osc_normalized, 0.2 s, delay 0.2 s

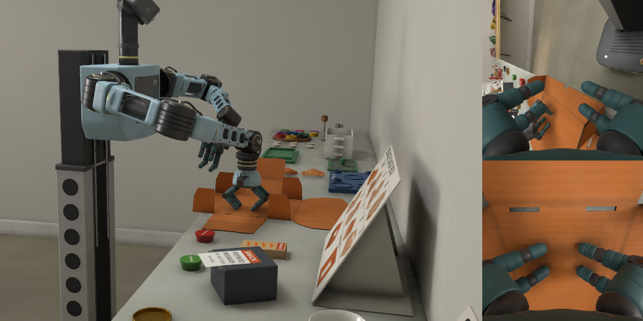R 460 -58 -2, 0 0 -100, -100 0 0, 37, tips 19 -27 111, 19 27 111, -19 27 111, -19 -27 111. L 282 80 104, -17 -74 -65, -19 67 -72, 46, tips 19 31 115, 19 -31 115, -19 -31 115, -19 31 115. Base. Camera 856 -1765 502, -23 95 -19, 97 24 2

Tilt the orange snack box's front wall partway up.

[0.000, 0.000, 0.000, 0.000, 0.000, 0.000, 0.23, 0.000, 0.000, 0.000, 0.000, 0.000, 0.000, 0.000, 0.000, 0.000, 0.000, 0.000, 0.000, 0.055, 0.000, 0.008, 0.000, 0.000, 0.000, 0.50, 0.000, -0.041, -0.017, 0.000, 0.067, -0.028, 0.000, 0.063, -0.028, 0.000, -0.063, -0.027, 0.000, 0.000, 0.000]
